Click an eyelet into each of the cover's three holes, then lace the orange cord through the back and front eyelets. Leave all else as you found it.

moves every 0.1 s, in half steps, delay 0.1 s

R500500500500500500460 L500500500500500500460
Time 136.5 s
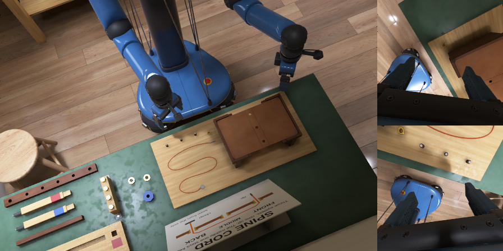C567 R448816389503600496434499425094e406769459 L555795414502600496472497404094e515763481

R483496498494498493460 L486504501495506495460
R459494491488496482460 L462510503489514488460
R431492486481494474500 L435520505483520479500
R411486480475494465460 L417524505477526473500
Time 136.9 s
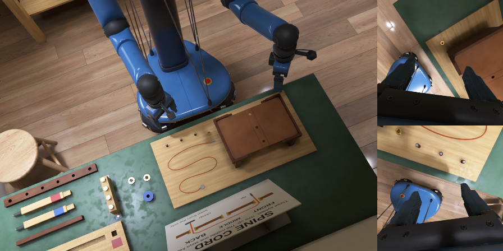C567 R442816387512599490436500423071e402770463 L550797414508599490465493406092e512765485

R400486479472492461464 L407526508473532472460
R398486479472492459500 L405528508472532470460
R400486479472492459500 L407530508472532470472
R402488478470492462500 L409532505472532470500
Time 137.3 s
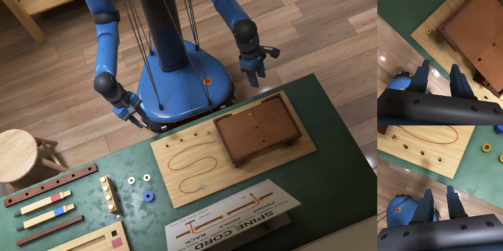C567 R420813383541587472441502419028e392773477 L529802416525591467442486419034e497772506

R405490480471492464500 L409532505472532470500
R407490479473492463500 L405532506473534472500
R420490482478494468500 L403532509473534472500
R441492485484496477500 L403532509472534470500
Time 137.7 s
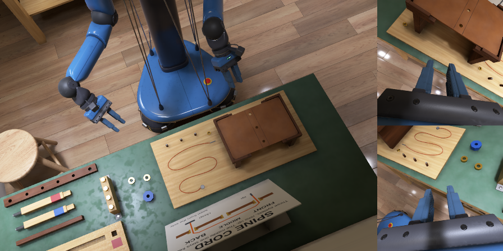C567 R399810379565564459446501416028e389773478 L509809417533575442421487439028e494773529

R468496493491498488500 L407532508473532472500
R487498497 L412532509473530474500
R500500500498500500500 L428526507478526478500
L446520505484520483500
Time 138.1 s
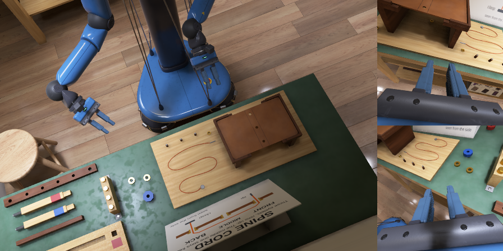C567 R393809377571556456447500415028e387773475 L489816420531554421408496462028e501771538

L467512502489512490500
L486506501
hold
hold
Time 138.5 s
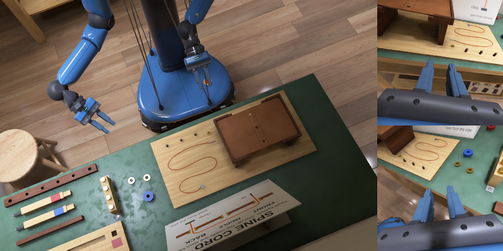C567 R393809377571556456447500415028e387773475 L483818420528547416405500469028e504771537

R500498500 L502500500
hold
hold
L502498500
hold
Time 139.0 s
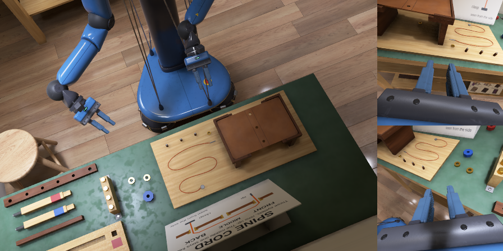C567 R393809377570556456447500415028e387773475 L483818420528547416405500469028e504771537

L502500500
hold
L500500500
B500501500
B503507501
B507518502
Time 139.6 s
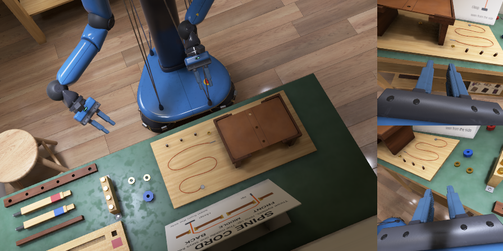C567 R393809377571556456447500415028e387773475 L483818420528547416405500469028e504771537

B512530503
B515541505
B518550506
B521555507
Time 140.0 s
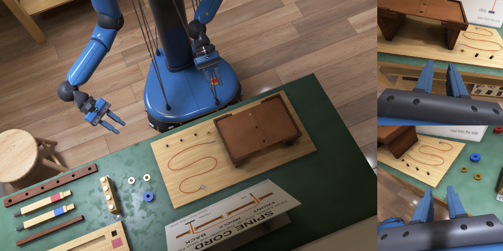C567 R406809376571555457448500414028e400773474 L496818420529547416405500467028e517771537

B522558507
B521558507
B520556506
B519551506
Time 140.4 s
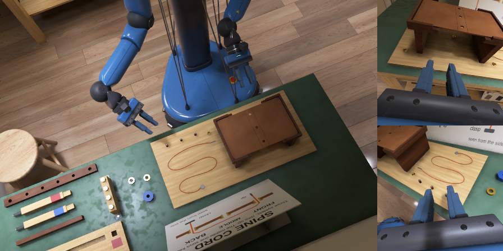C567 R438809375572556458450500413028e428773472 L526818420530547417406500466028e543771538

B517543505
B513534504
B509524503
B504511502
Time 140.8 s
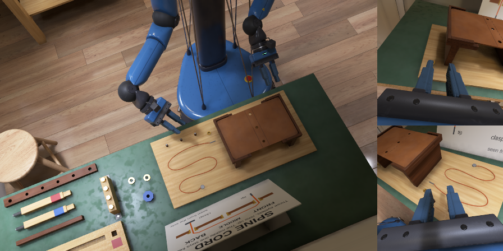C567 R462809374572556460451499413028e450773472 L549818421531547417407499464028e564771539

hold
hold
hold
hold
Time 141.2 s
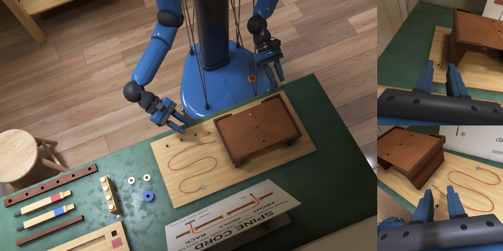C567 R464809374573556460452500412028e453773471 L551818422532547418407500464028e567771540

hold
hold
hold
hold
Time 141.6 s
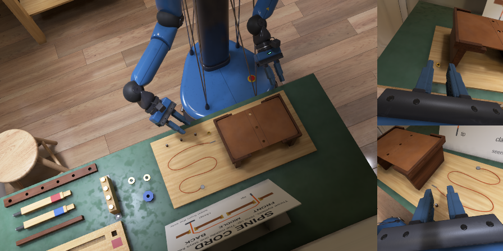C567 R464809374573556460452500412028e453773471 L552818421532547418407500464028e567771540

L503512485504500501500
L509528469509500504500
L513536460512500505500
L514542457514500505500
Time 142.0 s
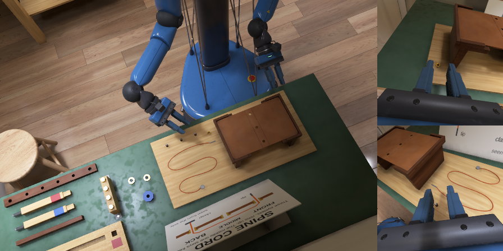C567 R464809374573556460452500412028e453773471 L552821418531550419407500464028e564771537

L516542457513500503500
L515538461511500504500
L509532469
L506524480
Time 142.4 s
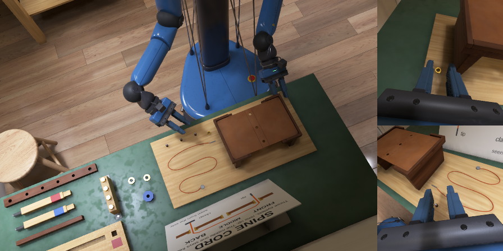C567 R464809374573556460452500412028e453773471 L556830409530558424407500464028e559773527

L504516491
L501510498
L500506500
L500506500
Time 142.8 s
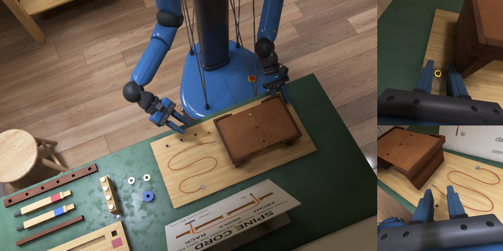C567 R464809374573556460452500412028e453773471 L557834406529559425407500464028e558773523

hold
hold
hold
L500500502502500500472
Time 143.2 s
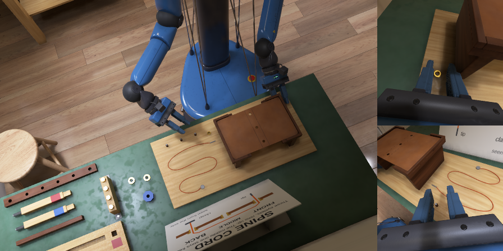C567 R464809374573556460452500412028e453773471 L557834406529558424407500464028e558773523

L500494502
hold
L500496500
hold
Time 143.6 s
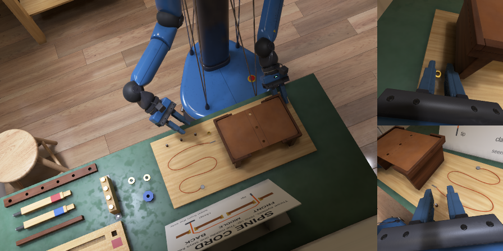C567 R464809374573556460452500412028e453773471 L557834406529559425407500464014e558773523

hold
hold
L500496502
L498482507
L493466514
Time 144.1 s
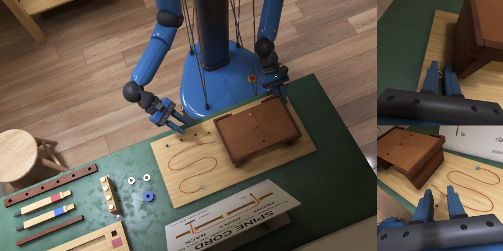C567 R464809374573556460452500412028e453773471 L557833406529559425407500464013e558773524

L486452526
L482444535498500500500
L478436538490506502500
L475428535484512504500
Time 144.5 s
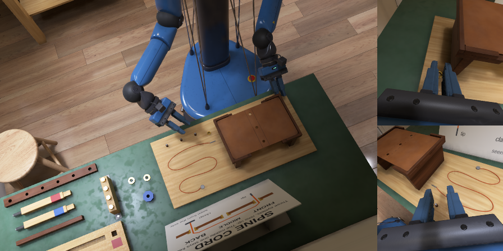C567 R464809374573556460452500412028e453773471 L554824411529559424407500464013e560773530

L472416536483516506500
L466406539483516506500
L465402541485516506500
L464404539487518505500
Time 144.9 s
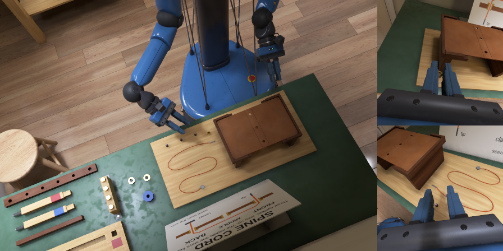C567 R464809374573556460452500412028e453773471 L548806420519550416404493474013e566770543

L456412531487520505500
L447426519487520505500
L439446502490520502500
L434468489492518502500
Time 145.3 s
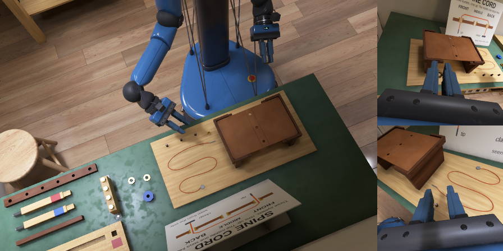C567 R464809374573556460452500412028e453773471 L538787427505542410401487489013e573767550

L436488472497514503500
L445504460500510500500
L462514445
L480522433501498498500
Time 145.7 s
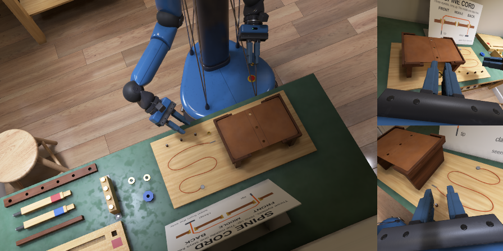C567 R464809374573556460452500412028e453773471 L525783421495540408401486500013e571770542

L499530418505492497500
L513536407507488496500
L520538403509486494500
L524540402511488493500
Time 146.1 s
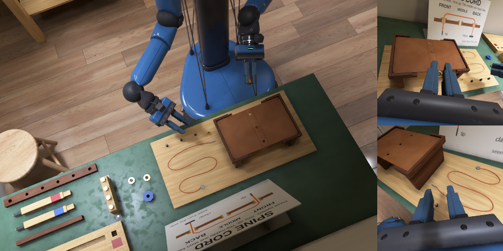C567 R464809374573556460452500412028e453773471 L523789404500542409401489495013e561773527

L526540401513488495500
L526540401515490494500
L525538406517492494500
L523536414517492494500
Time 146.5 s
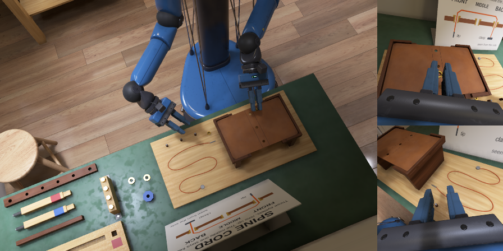C567 R464809374573556460452500412028e453773471 L528798381510550414401494485013e552772506

L517528434513494495500
L512518456509496496500
L507508478506498499500
hold
